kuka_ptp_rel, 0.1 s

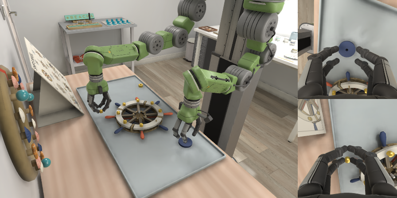R joints -10 40 37 19 140 118 -29, 662 -94 57, 0 -1 -100, -100 0 0, 0, tips 18 -6 146, 18 7 146, -18 14 146, -18 -14 146. L joints 9 -39 86 66 120 148 -54, 415 248 54, 0 -1 -100, 97 24 0, 42, tips 19 29 147, 18 -29 147, -18 -29 147, -18 29 147. Torso joints 657. Base. Camera 881 723 630, -43 -72 -54, -87 50 3

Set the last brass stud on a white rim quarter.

R: PTP_REL {A1 -1.63, A2 -4.60, A3 5.14, A4 1.33, A5 -1.79, A6 2.97, A7 -0.17}
R: GRIP(0.1)
L: GRIP(41.9)
